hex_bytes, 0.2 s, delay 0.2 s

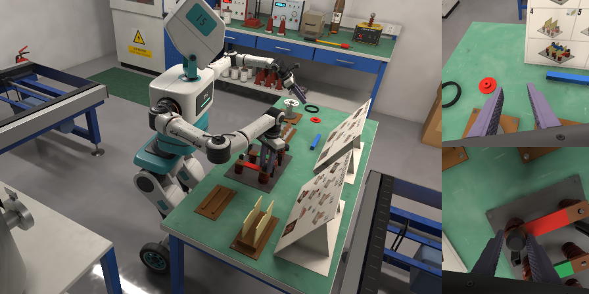R 250 870 1151, -1 100 0, -51 0 86, 41. L 517 784 1688, 68 72 -11, -16 0 -99, 44. Base. Camera 938, 3 56 83, 100 -6 0

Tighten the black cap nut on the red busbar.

8017FF807800800800FD6800800800800800800A8F800800800
